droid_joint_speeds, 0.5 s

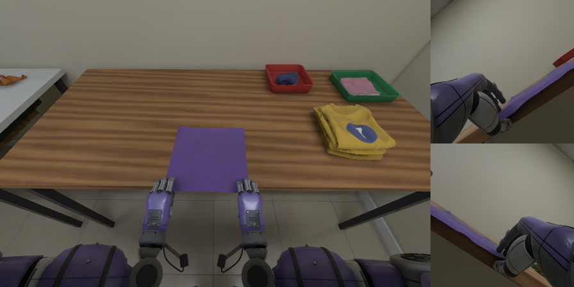R joints 46 38 -94 113 -73 -89 106, 382 -82 0, 79 -1 -62, 62 -1 79, 17, tips 15 32 124, 21 63 126, 4 64 125, -13 61 122. L joints 50 48 -99 115 -73 -88 114, 384 139 -2, 79 0 -61, -61 0 -79, 27, tips 16 -29 124, 21 -77 125, 4 -65 125, -13 -61 122. Torso joints 412. Base. Head 0 52. Camera 168 0 505, 62 0 -78, 0 -100 0

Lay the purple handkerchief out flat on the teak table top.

[0.00, 0.01, 0.01, 0.04, 0.01, 0.00, -0.03, 1.00, 0.000, 0.014, 0.000, 0.001, -0.013, 0.000, 0.000, -0.016, 0.000, 0.000, -0.015, 0.000, 0.01, 0.02, 0.01, 0.04, 0.01, 0.00, -0.02, 0.82, -0.001, -0.009, 0.000, 0.000, 0.000, 0.000, 0.000, 0.015, 0.001, 0.001, 0.017, -0.001, 0.000, 0.000, 0.000, 0.000, 0.00, 0.00]
